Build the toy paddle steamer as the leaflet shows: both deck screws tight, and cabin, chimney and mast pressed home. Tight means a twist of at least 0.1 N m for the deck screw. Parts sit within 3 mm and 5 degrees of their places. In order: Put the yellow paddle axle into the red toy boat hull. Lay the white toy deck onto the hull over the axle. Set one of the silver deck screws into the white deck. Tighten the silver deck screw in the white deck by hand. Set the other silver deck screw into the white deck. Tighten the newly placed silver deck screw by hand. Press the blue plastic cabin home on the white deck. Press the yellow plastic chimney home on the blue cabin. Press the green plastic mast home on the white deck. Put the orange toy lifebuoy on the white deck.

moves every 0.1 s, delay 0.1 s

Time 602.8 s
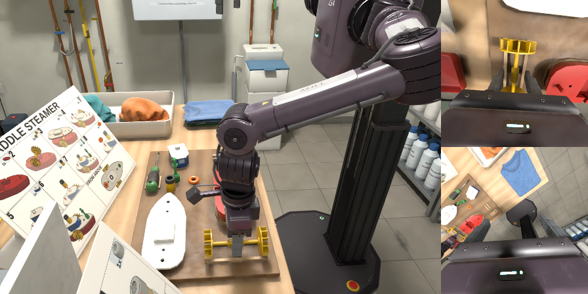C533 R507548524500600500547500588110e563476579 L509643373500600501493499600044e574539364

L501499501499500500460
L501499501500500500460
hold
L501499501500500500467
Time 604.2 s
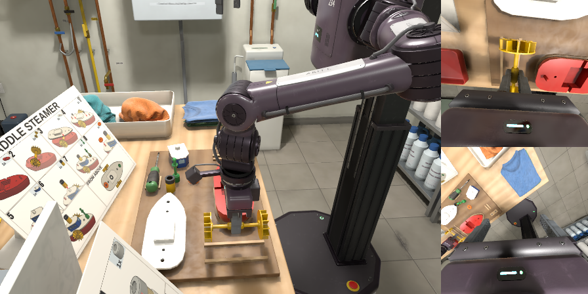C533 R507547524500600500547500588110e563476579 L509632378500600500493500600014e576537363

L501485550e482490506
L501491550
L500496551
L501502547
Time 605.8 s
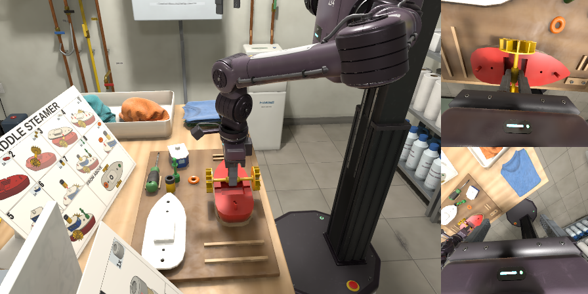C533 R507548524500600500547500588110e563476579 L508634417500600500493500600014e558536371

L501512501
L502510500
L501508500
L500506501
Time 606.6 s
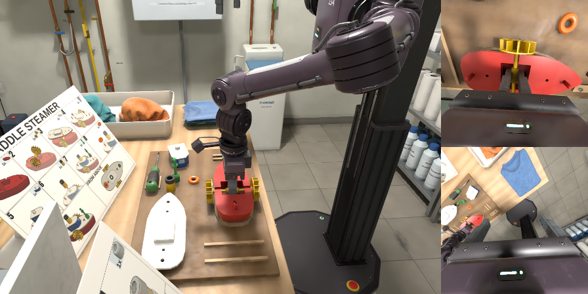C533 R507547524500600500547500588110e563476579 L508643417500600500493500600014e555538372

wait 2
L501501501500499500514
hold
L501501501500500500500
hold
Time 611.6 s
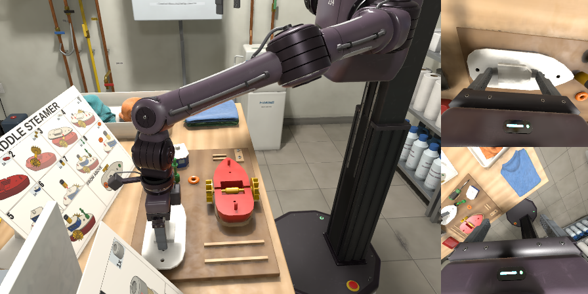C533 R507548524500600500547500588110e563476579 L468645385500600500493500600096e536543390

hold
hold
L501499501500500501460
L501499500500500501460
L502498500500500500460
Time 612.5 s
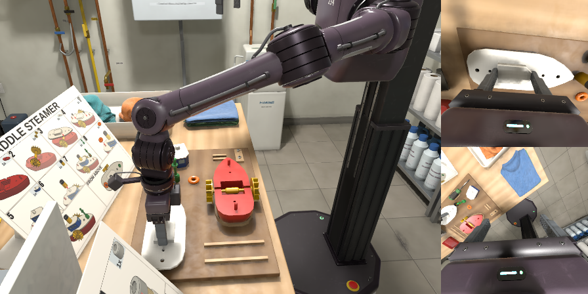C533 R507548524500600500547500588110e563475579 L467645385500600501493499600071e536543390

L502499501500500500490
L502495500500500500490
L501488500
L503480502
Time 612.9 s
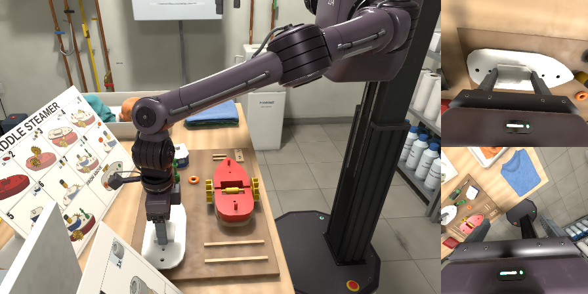C533 R507548524500600500547500588110e563476579 L468644385500600501493499600071e536543390

L507474506
L515472512
L525472520
L534476527e522484480
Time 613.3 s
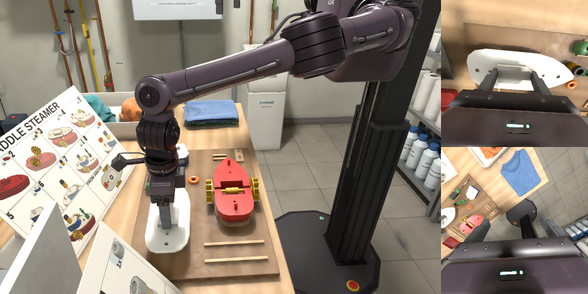C533 R507548524500600500547500588110e563475579 L472633388500600500493500600071e540537385

L539481529
L540486530
L540489531500499499500
L540493532
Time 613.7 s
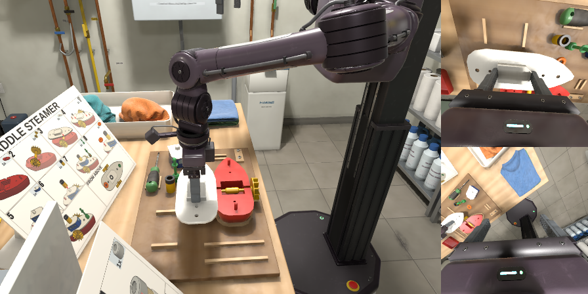C533 R507547524500600500547500588110e563476579 L488625401499600500493500600071e552532375

L539497532
L535501529e507500496
L528507523e503500498
L518509514
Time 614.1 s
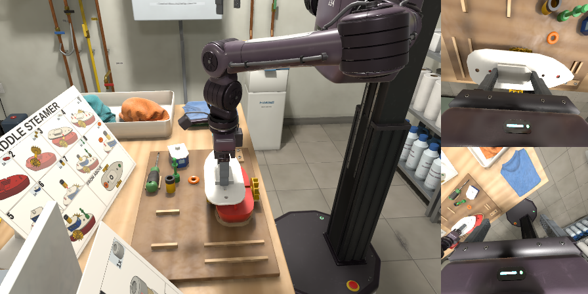C533 R507548524500600500547500588110e563476579 L503625414500600500493500600071e558532371

L508509506
L502507502
L501504501
L501501500
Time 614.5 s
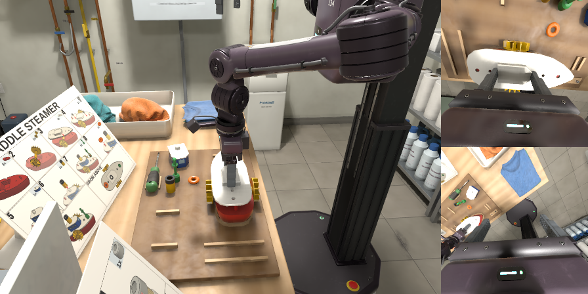C533 R507548524500600500547500588110e563476579 L506629416500600500493500600071e558533371

hold
hold
L501499501
hold
L503501501
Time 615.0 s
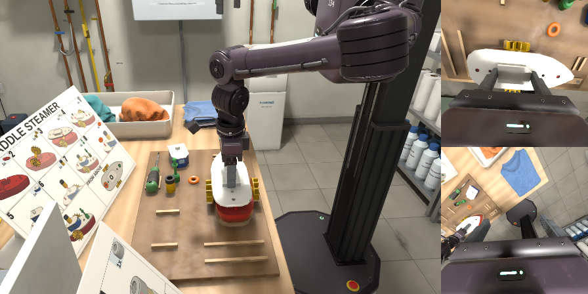C533 R507548524500600500547500588110e563476579 L506629416500600500493500600071e558533371

L506505502
L507507502
L504507501
L501505501
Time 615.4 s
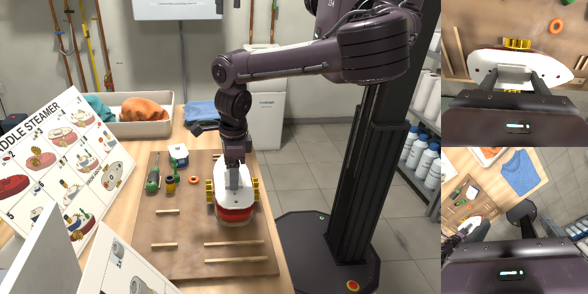C533 R507548524500600500547500588110e563476579 L508632417500600500493500600071e558534371

L500503501
hold
hold
hold
L501502501
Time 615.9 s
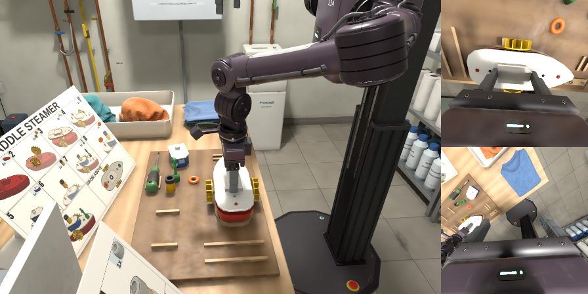C533 R507548524500600500547500588110e563476579 L508633417500600500493500600071e558535371

L501506501
L501508501
L501506500
L502503500
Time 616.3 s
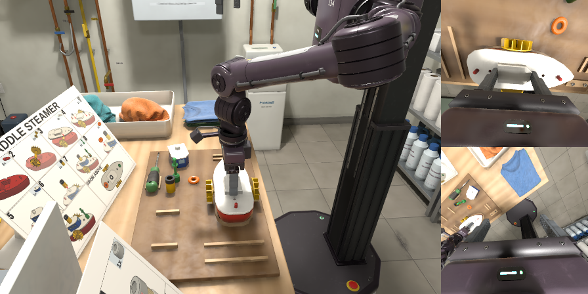C533 R507548524500600500547500588110e563476579 L508636417500600500493500600071e557536371

hold
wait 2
L502502500500500500515
hold
hold
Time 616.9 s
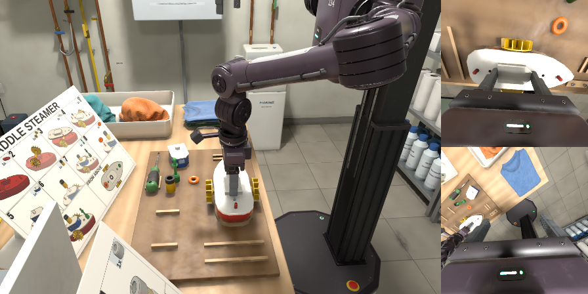C533 R507548524500600500547500588110e563476579 L508636417500600501493499600071e557536371

hold
hold
hold
L501494501
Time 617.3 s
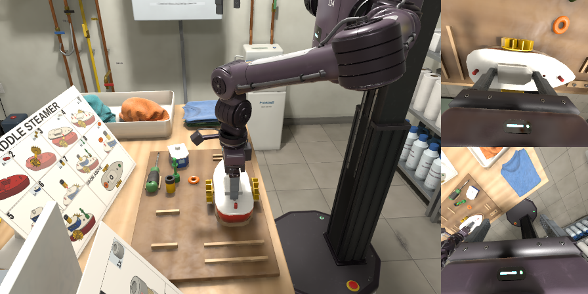C533 R507548524500600500547500588110e563476579 L508637417500600501493499600086e557537371

L500487501
L501482505
L504481513499502500500
L506484525499504500500
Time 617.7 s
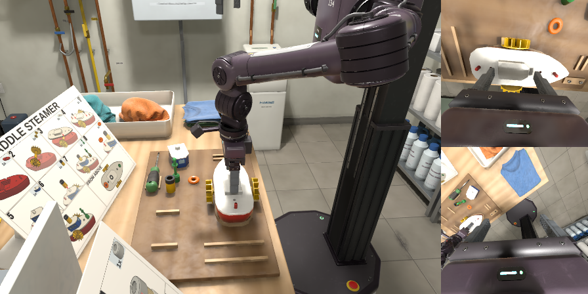C533 R507548524500600500547500588110e563476579 L508631418500600500493500600086e558535371

L506490538500506500500e478493515
L507496546500507500500e471494521
L507500550500508500500e467497527
L508503550500508500500
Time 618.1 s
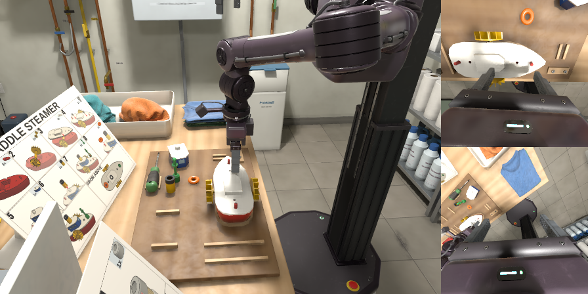C533 R507548524500600500547500588110e563476579 L511628435500600500502500600086e550532376

L508506550500508500500
L509510549501508500500
L509513547501507500500e472507537
L508517537500505500500e478509531
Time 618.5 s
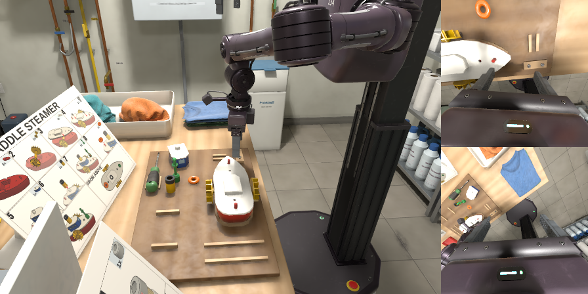C533 R507548524500600500547500588110e563476579 L514632457500600500515500599086e536534390

L506521521500503500500e487512520
L503519509
L502513502501501501500
L502508499
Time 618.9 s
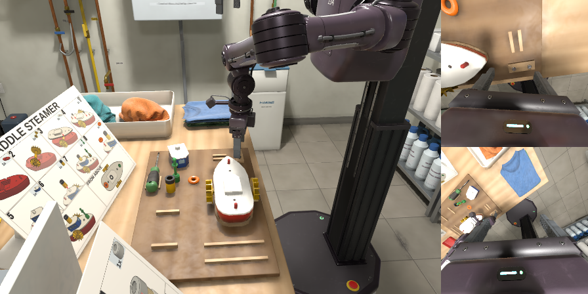C533 R507548525500600500547500588110e563476579 L515640465500600500518500598086e529539400

L502503499500500500500
L501501500
hold
hold
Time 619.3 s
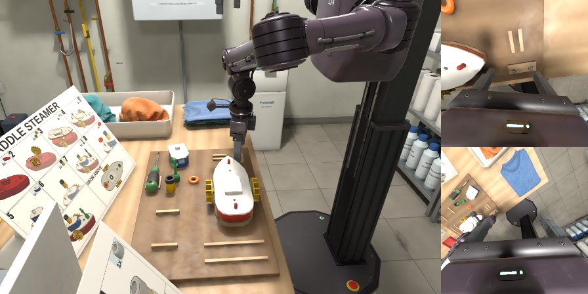C533 R507548524500600500547500588110e563476579 L516642465500600500519500598086e529540400

hold
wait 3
L500499499
hold
L501500499
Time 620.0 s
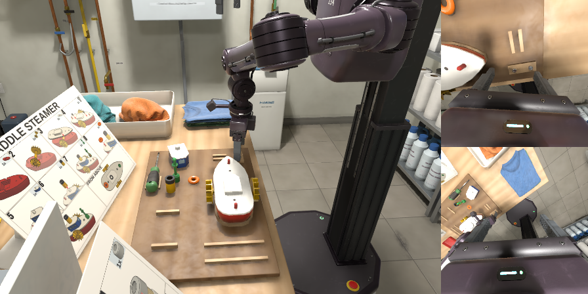C533 R507548524500600500547500588110e563476579 L515642465500600500519500598086e529540400

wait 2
L501500500500500500460
L501501500500500500460
L502502499500500500460
L502502499
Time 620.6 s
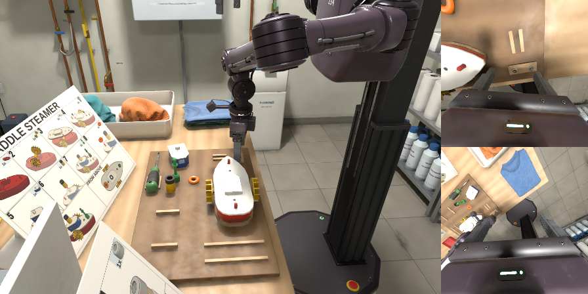C533 R507548524500600500547500588110e563476579 L515642465500600500519500598086e529540400

L502502500
L502502500500500500460
L502502500500500500460
L501502500500500500473
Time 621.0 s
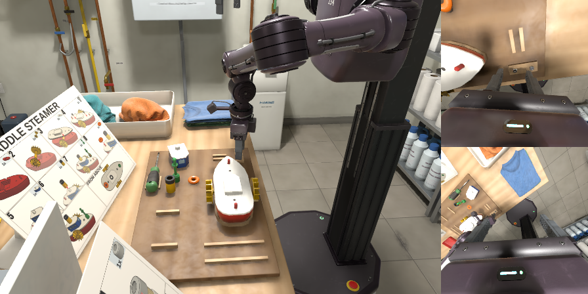C533 R507548524500600500547500588110e563476579 L516643465500600500519500598046e529541400

L501502500
L501503500
hold
L501502500
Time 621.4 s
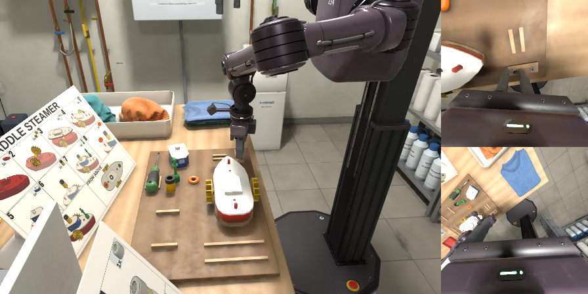C533 R507548524500600500547500588110e563476579 L516645465500600500519500598022e529542400

L501504500
L501505500
L501503500
L501501501
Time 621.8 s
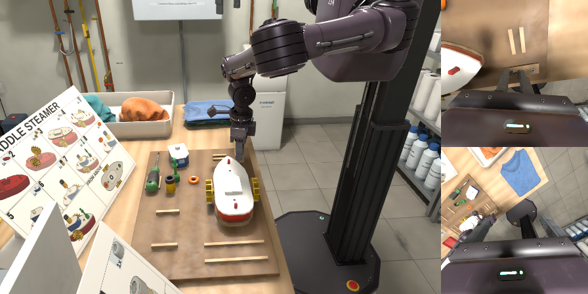C533 R507548524500600500547500588110e563476579 L516646465500600500519500598022e529543401

hold
L501500500
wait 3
L501500500500500501478
hold
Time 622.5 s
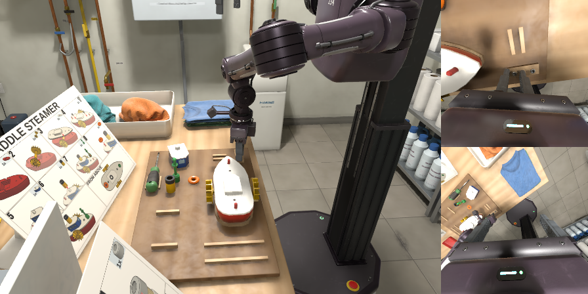C533 R507548524500600500547500588110e563476579 L516647465500600500519500598022e529543401

L501499500500500500500
L501499500
hold
hold
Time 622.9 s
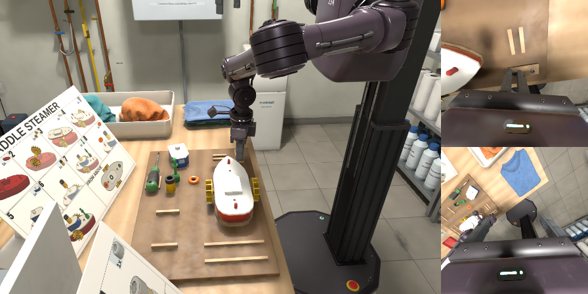C533 R507548524500600500547500588110e563476579 L516647465500600500519500598010e529543401

L501495499
L501487499
L501479494
L499474484500498500500
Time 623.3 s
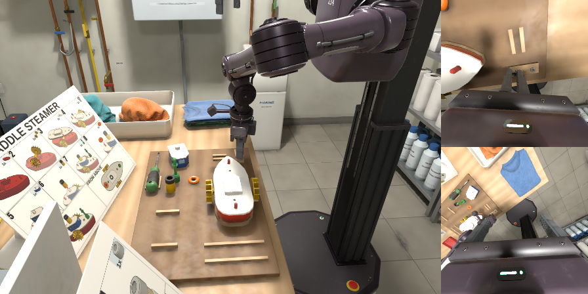C533 R507548524500600500547500588110e563476579 L516645465500600500519500598009e529542400

L497474471500496500500e517482473
L496477458500495500500e525483466
L495481449500494500500e532488462
L494484445500494500500e536491463
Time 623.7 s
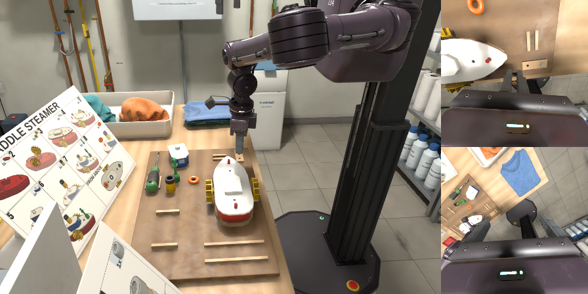C533 R507548525500600500547500588110e563476579 L514634453500600500514500599009e537535389

L494487445500494499500e536494468
L495489445499493499500e536497471
L495492445499493500500e535500476
L495495446499493501500e533503480
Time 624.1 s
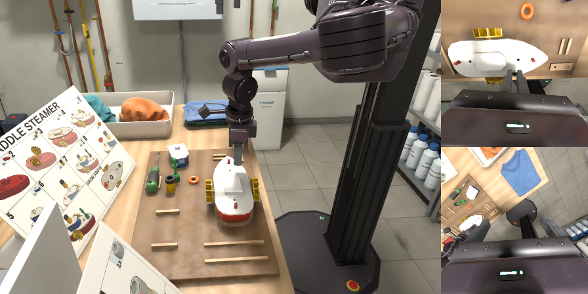C533 R507548524500600500547500588110e563476579 L512628428500600501504499600009e554532374

L496499450499494500500e526504486
L495503458500495500500e519504491
L496507471500496500500e511503495
L498508487
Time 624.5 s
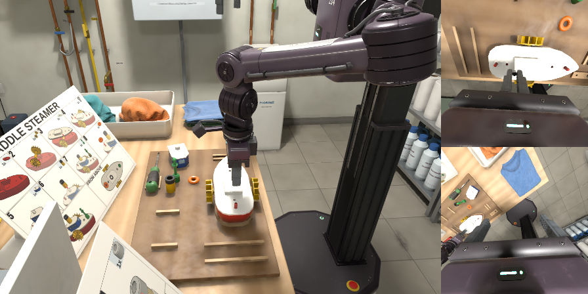C533 R507548524500600500547500588110e563476579 L510628406500600501495499600009e567534367

L500507497
L501505501
hold
hold
